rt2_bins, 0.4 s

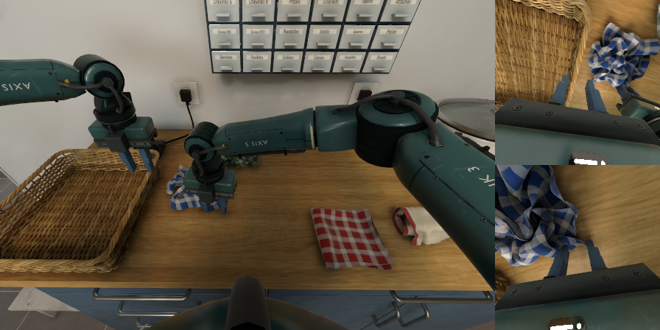R 442 84 914, 0 0 -100, -14 -99 0, 34. L 483 255 1022, 0 0 -100, 1 -100 0, 32. Base. Head 0 42. Camera 113 0 1359, 74 0 -67, 0 -100 0

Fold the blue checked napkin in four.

0 128 129 127 128 128 128 199 128 128 128 128 128 128 181 128 128 128 128 128
